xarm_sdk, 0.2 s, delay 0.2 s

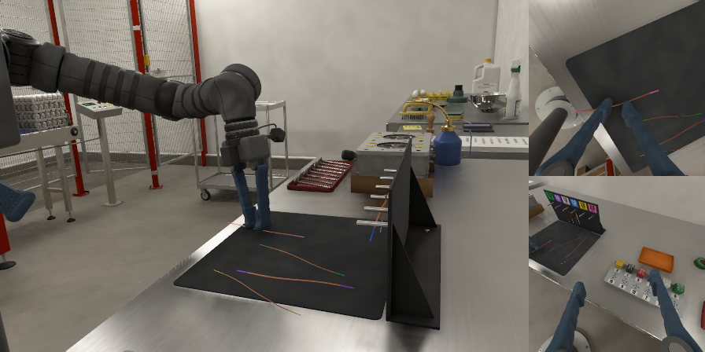R 495 -332 193, 74 18 -65, 36 -92 17, 124. L 620 120 19, 14 -13 -98, 72 -67 19, 20. Camera 805 -610 299, -22 95 -25, 98 21 -5
right.set_servo_cartesian([494.6, -332.3, 192.5, 165.5, -48.0, 32.6])
right.set_gripper_position(850)
left.set_servo_cartesian([620.5, 120.1, 19.4, 169.0, -0.3, 47.0])
left.set_gripper_position(139)

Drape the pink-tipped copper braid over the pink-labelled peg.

right.set_servo_cartesian([494.6, -332.2, 192.6, 165.5, -48.1, 32.6])
left.set_servo_cartesian([613.2, 123.6, 10.8, 179.7, 0.2, 48.3])
left.set_gripper_position(50)
